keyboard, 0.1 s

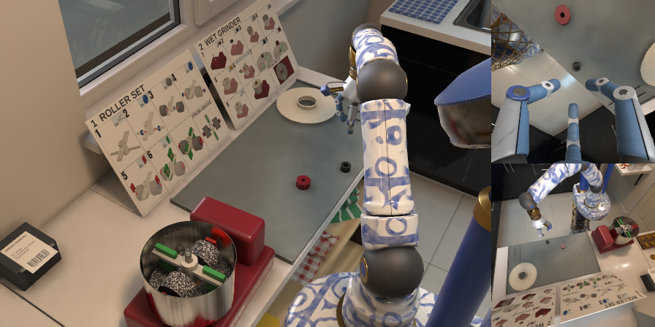R 297 908 1159, 0 100 -2, 31 1 95, 46, tips 0 -31 146, 27 15 146, -26 16 146. Base. Camera 1961, 1 67 74, 100 -1 0

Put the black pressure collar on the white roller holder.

> d2 f23 w1
